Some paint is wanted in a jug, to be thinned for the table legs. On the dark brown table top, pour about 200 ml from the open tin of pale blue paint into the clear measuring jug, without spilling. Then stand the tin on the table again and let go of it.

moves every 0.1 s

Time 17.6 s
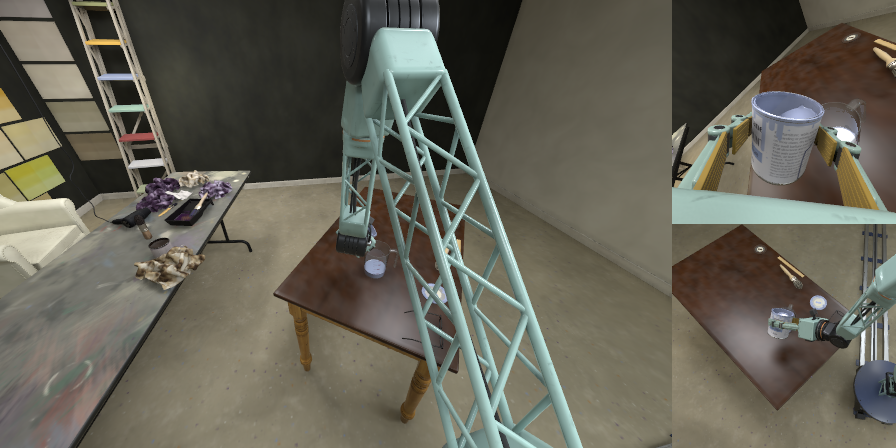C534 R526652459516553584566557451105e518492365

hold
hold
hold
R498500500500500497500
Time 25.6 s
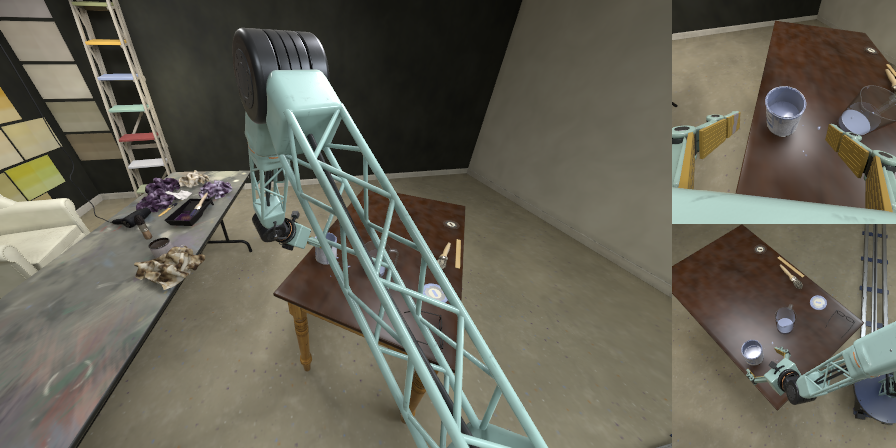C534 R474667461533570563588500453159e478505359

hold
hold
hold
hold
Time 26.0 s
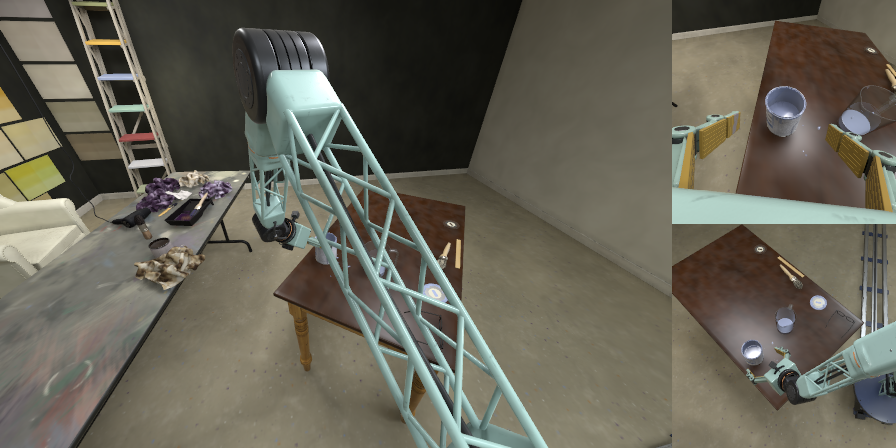C534 R474667461533570563588500453159e478505359

hold
hold
hold
hold
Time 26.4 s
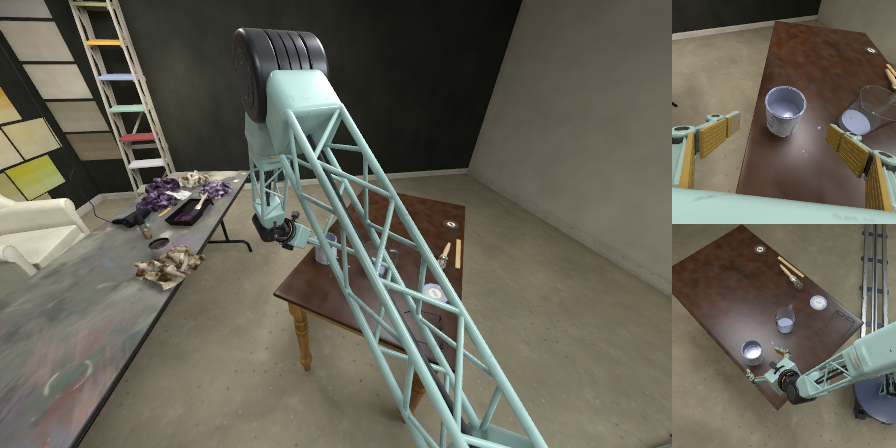C534 R474667461533570563588500453159e478505359

hold
hold
hold
hold
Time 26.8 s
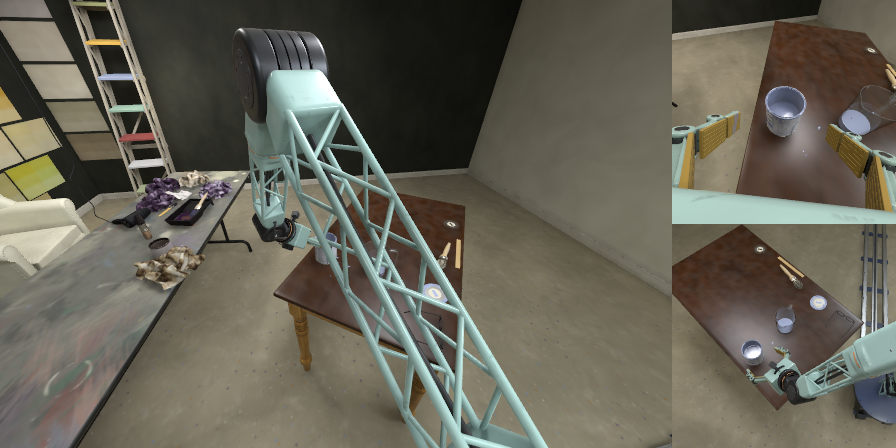C534 R474667461533570563588500453159e478505359

hold
hold
hold
hold
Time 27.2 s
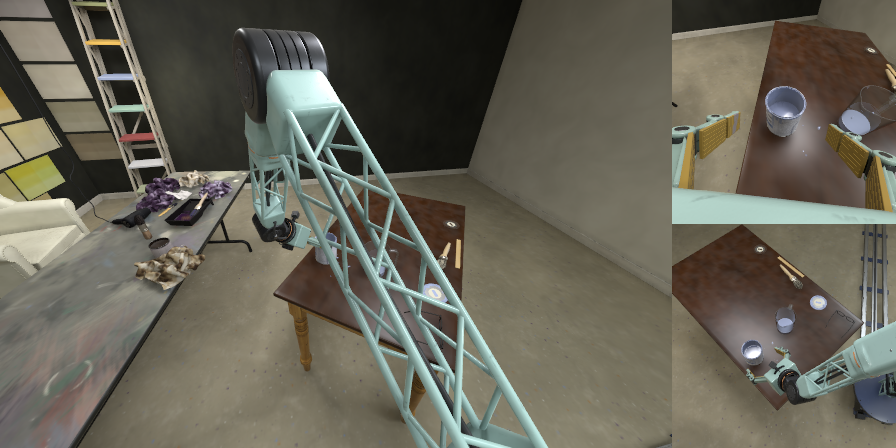C534 R474667461533570563588500453159e478505359

done
